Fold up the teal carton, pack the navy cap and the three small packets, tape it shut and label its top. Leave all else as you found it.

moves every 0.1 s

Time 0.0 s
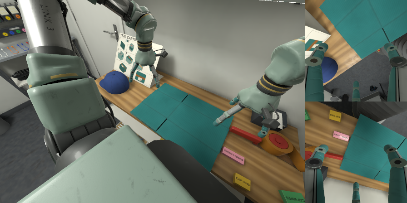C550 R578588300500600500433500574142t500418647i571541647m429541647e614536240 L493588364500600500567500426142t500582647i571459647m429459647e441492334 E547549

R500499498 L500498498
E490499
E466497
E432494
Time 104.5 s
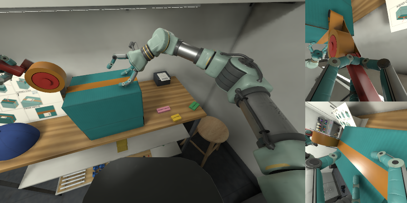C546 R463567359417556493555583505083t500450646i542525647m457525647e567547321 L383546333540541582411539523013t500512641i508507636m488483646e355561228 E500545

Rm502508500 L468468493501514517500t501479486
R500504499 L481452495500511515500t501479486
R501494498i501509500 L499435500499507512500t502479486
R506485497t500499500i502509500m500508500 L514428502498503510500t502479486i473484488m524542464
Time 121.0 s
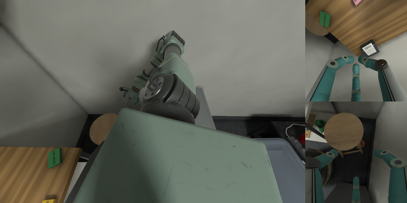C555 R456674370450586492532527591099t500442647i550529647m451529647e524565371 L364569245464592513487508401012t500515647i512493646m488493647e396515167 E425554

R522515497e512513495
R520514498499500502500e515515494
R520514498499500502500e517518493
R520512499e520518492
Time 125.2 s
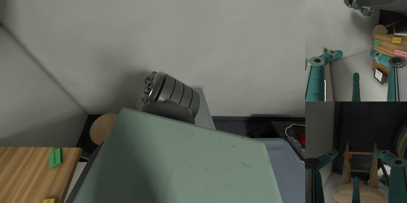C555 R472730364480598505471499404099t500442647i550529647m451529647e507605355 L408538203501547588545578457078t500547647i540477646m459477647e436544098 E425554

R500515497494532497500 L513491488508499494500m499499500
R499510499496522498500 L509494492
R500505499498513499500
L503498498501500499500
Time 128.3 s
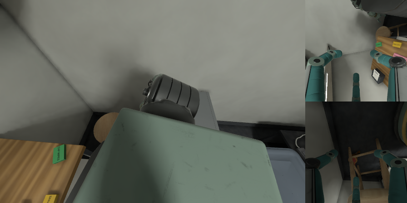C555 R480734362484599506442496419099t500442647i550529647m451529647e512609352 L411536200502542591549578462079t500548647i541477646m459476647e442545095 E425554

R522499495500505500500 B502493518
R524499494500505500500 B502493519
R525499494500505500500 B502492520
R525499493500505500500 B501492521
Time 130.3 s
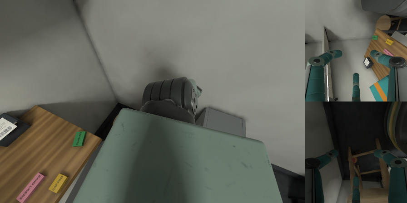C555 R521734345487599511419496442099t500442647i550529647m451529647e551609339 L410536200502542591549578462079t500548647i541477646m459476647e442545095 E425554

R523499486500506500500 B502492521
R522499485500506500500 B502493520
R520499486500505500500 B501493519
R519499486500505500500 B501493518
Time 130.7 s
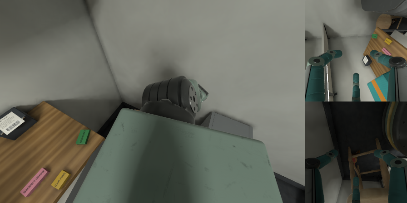C555 R526734341488599512415496447099t500442647i550529647m451529647e557609334 L410536200502542591549578462079t500548647i541477646m459476647e443545095 E425554

R519499487500505500500 B501493517
R517499488500505500500 B501494516
R515499489500504500500 B501495514
R514499490501503500500 B501496512
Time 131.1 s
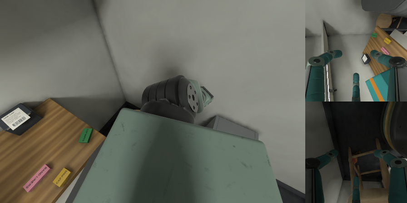C555 R533734336488599512412496452099t500442647i550529647m451529647e562609329 L410536200502542591549578462079t500548647i541477646m459476647e442545095 E425554

R512499491501503500500 B501496511
R511499491500503500500 B501496510
R509499493 B501497509
R508500493500502500500 B501498507
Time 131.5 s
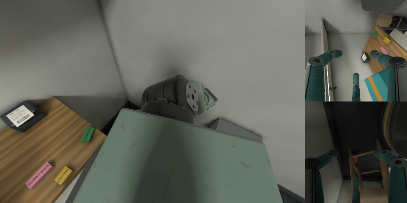C555 R536734334489599513411496454099t500442647i550529647m451529647e565609326 L410536200502542591549578462079t500548647i541477646m459476647e442545095 E425554

R506499495500502500500 B500498505
R504499496 B500498503
R503499498
hold
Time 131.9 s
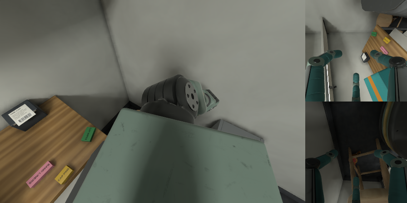C555 R537734332489599513410496456099t500442647i550529647m451529647e566609325 L410536200502542591549578462079t500548647i541477646m459476647e442545095 E425554

hold
hold
R500500500 L501500500
R500503500e500504500 L501502500e500504500
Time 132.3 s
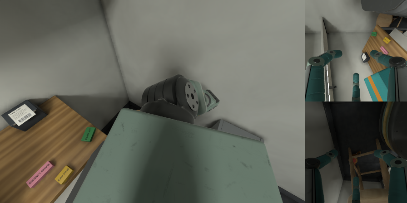C555 R538734332489599513410496456099t500442647i550529647m451529647e566609325 L410537200502542591549578462079t500548647i541477646m459476647e442545095 E425554

R500507500e500508500 L501507500e500508500
R500513500e500513500 L501512500e500514500
R500517500e500518501 L501517500e500519500
R500522500e500523500 L501522500e500523500
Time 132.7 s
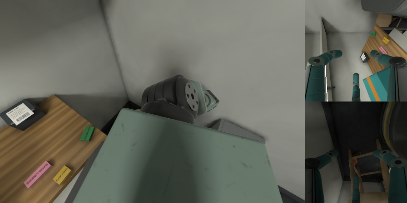C555 R538734332489599513410496456099t500442647i550529647m451529647e566610324 L410537200502542591549578462079t500548647i541477646m459476647e442546095 E425554

R500527500e499527499 L501526500e501526500
R500532500e497532498 L501531500e503528499
R501532500e498532498 L502531500e502529499
R501531500e498531499 L502531500e502529499
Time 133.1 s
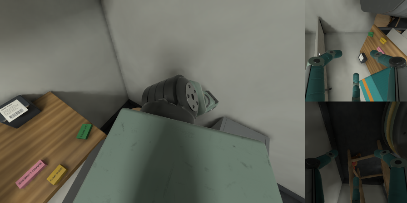C555 R537735332489599513410496456099t500442647i550529647m451529647e565610324 L410538200502542591549578462079t500548647i541477646m459476647e442546095 E425554

R501529500e499529500 L501528500e500529500
R500528500e500529500 L501527500e500528500
R500528500e500529500 L501527500e499529500
R500527500e501528500 L501526500e499529500
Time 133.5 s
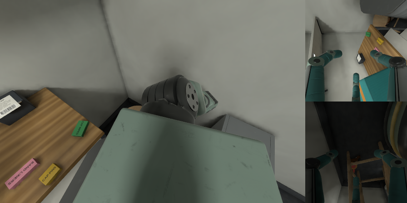C555 R537736332489599513410496456099t500442647i550529647m451529647e565611324 L410538200502542591549578462079t500548647i541477646m459476647e443546095 E425554

R501527500e501528500 L501527500e499529500
R501526500e501527501 L501527500e499528500
R500528500e500529500 L501528500e500528500
R500528500e500528501 L501527500e500528500
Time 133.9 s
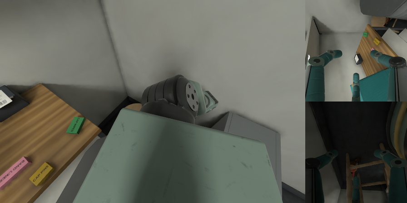C555 R538735332489599513410496456099t500442647i550529647m451529647e565610324 L410538200502542591549578462079t500548647i541477646m459476647e443546095 E425554

R500529500e499530500 L501528500e500529500
R500528500e500529500 L501528500e500529500
R500528501e500528500 L501527500e499529500
R500527500e501528500 L501527500e499528500
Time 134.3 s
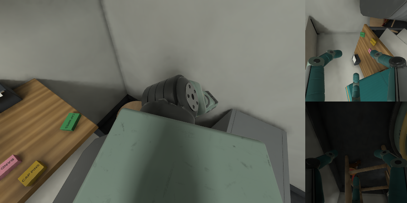C555 R537735332489599513410496456099t500442647i550529647m451529647e565611324 L410538200502542591549578462079t500548647i541477646m459476647e443546095 E425554

R501528500e500529500 L501528500e500529500
R501528500e501528500 L501527500e500529500
R501529500e500529500 L501528500e500529500
R500529500e500530500 L501528500e500529500
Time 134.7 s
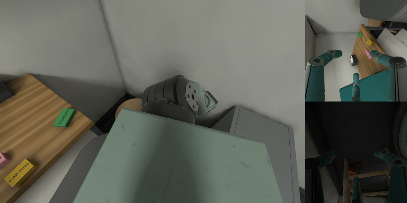C555 R538735332489599513410496456099t500442647i550529647m451529647e565610324 L410538200502542591549578462079t500548647i541477646m459476647e443546095 E425554

R500529500e500530500 L501529500e500530500
R500529500e500530500 L501529500e500530500
R500528500e500529500 L501528500e499530500
R500527500e500528500 L501527500e499528500
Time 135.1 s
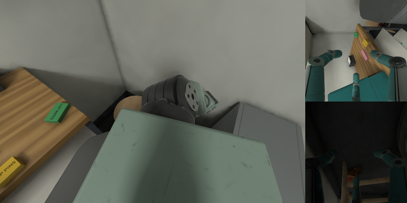C555 R538735332489599513410496456099t500442647i550529647m451529647e565611324 L410538200502542591549578462079t500548647i541477646m459476647e443546095 E425554

R500526500e501527501 L501525501e499527500
R500528500e500529500 L501528501e500528500
R500528500e500528501 L501527500e499529500
R500528500e500528500 L501527500e500529500
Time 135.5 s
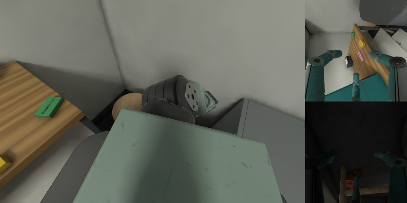C555 R538735332489599513410496456099t500442647i550529647m451529647e565610324 L410538200502542591549578462079t500548647i541477646m459476647e442546095 E425554

R500527500e500528500 L501526500e500528500
R500525500e502526501 L501524500e499527501
R500521500e504523503 L501521500e497527501
R501516500e503518503 L501516500e497522501
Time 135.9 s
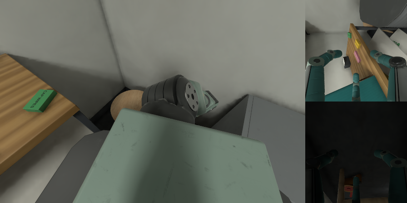C555 R537735332489599513410496456099t500442647i550529647m451529647e566611324 L410538200502542591549578462079t500548647i541477646m459476647e442547095 E425554

R501511500e502512502 L501510500e498515501
hold
hold
hold
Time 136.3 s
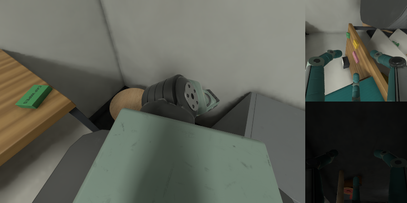C555 R538733332489599513410496456099t500442647i550529647m451529647e566609325 L410536200502542591549578462079t500548647i541477646m459476647e442545095 E425555

R500500500
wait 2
Rt500499500i501500500m499501500 L500500500
Rt500490499i509505499m491505499
Rt500472495i525514495m475514495
Rt500461488i537521487m463521487
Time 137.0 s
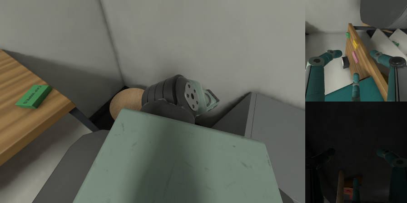C555 R538733332489599513410496456123t500429646i560535646m440535646e566609325 L410536200502542591549578462079t500548647i541477646m459476647e442545095 E425554

Rt500462482i535520483m465520483
Ri523513486m477513486
hold
Rt500494494i503502497
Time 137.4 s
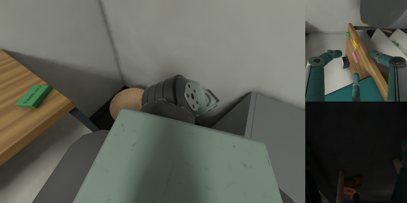C555 R538733332489599513410496456142t500392629i595555629m405555629e566609325 L410536200502542591549578462079t500548647i541477646m459476647e442545095 E425554

Rm500500499
R500501501
R497504502
R494509503500500501500
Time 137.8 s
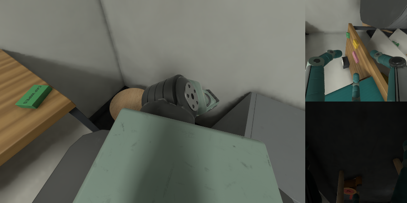C555 R537734332489599513410496456142t500391627i595555629m405554629e566609325 L410536200502542591549578462079t500548647i541477646m459476647e442545095 E425554

R488517505499499501500
R483526508499499502500
R479532510499498502500
R477534510499499502500 L501499500
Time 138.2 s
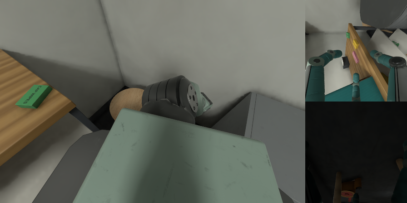C555 R533741334487598512411494455142t500391627i595555629m406554630e559615324 L410536200502542591549578462079t500548647i541477646m459476647e442545095 E425554

R475532509499499502500
R474528507
R473524504
R474520502
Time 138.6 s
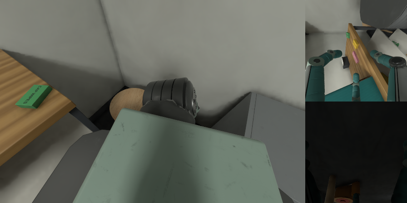C555 R525750337486598511411492454142t500391627i595555629m406554630e546624323 L410536200502542591549578462079t500548647i541477646m459476647e442545095 E425554

R474517501
R476515502
R477512502
R480510504
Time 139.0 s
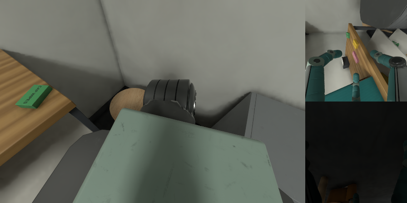C555 R518756337486598511411492454142t500391627i595555629m406554630e536629321 L410536200502542591549578462079t500548647i541477646m459476647e442545095 E425554

R482508505
R484506506
R487504506
R491502505500499500500
